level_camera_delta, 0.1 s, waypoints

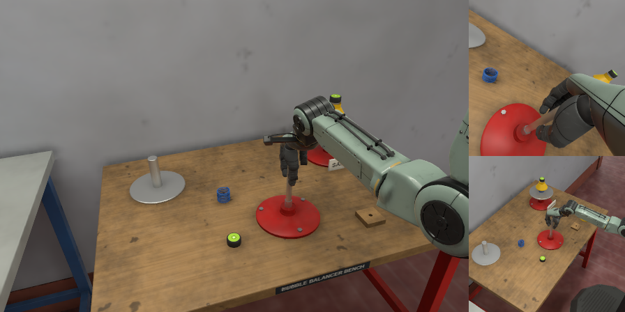R 137 522 772, 1 100 -1, -3 1 100, 23, tips 19 35 149, 30 77 150, 8 78 150, -13 48 79. Base. Camera 669, -2 51 86, 100 4 0

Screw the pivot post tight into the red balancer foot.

R500500501501486501501t500499500i500500500m500500500r500500500 B500500500
